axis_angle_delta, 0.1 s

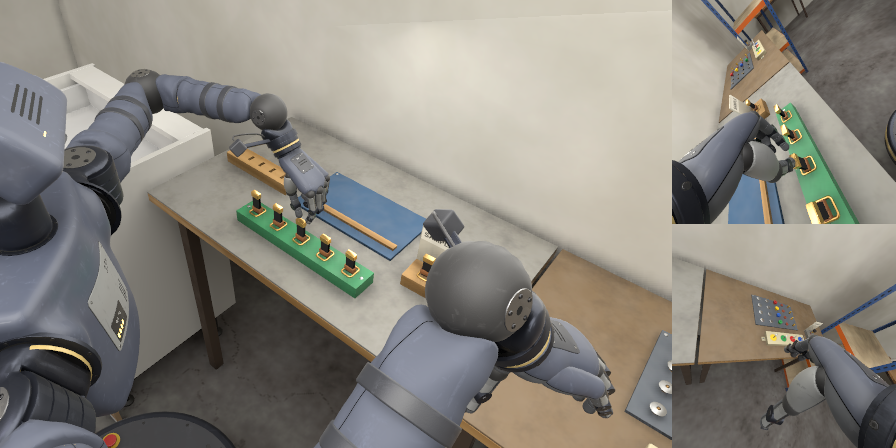R 579 -320 334, 0 0 -100, 100 0 0, 96, tips 15 -12 123, 21 106 124, 4 106 125, -13 107 122, -28 104 102. L 452 261 106, 0 0 -100, -60 80 -1, 4, tips 15 -33 125, 15 -61 125, 6 -43 75, -10 -40 66, -22 -39 60. Base. Camera 313 -547 802, 19 73 -66, 97 -22 3

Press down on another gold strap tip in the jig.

right position: 0.1 -0.1 -0.1
left position: -0.6 0.6 0.0; rotation: 0.20 0.91 -0.36 0.3; gripper: 0.4; thumb: 0.0 0.0 0.0; index: -0.1 0.0 0.0; middle: 0.1 0.0 -0.1; ring: 0.0 0.0 0.0; little: 0.0 0.0 0.0
base: 0.0 0.0 0.0
